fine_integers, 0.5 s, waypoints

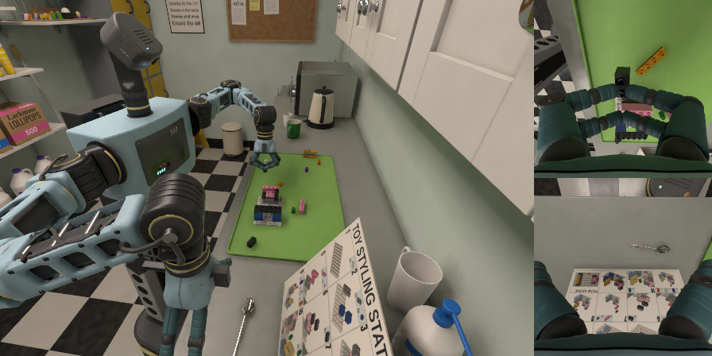R 466 -351 223, 0 0 -100, -25 97 0, 112, tips 19 -95 113, 19 94 113, -19 94 113, -19 -94 113. L 312 291 92, 5 -16 -99, 95 30 0, 5, tips 19 10 108, 19 -12 109, -19 -6 107, -19 6 107. Base. Camera 646 -520 636, -31 77 -55, 93 37 0
46579,-35067,22261,-4025,31125,-17,11170,1857,-9457,11259,1857,9418,11331,-1857,9417,11332,-1857,-9419,11330,31191,29094,9232,17777,24220,-1433,535,1859,993,10785,1857,-1162,10916,-1857,-569,10722,-1857,556,10714,0,0,0

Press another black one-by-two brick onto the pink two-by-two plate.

46617,-35108,22227,-4027,31128,-4,11170,1857,-9459,11256,1857,9448,11306,-1857,9446,11307,-1857,-9449,11306,35227,17727,8164,17716,24184,-1489,0,1859,585,10578,1857,-164,10219,-1857,16,10254,-1857,7,10332,26,-26,0
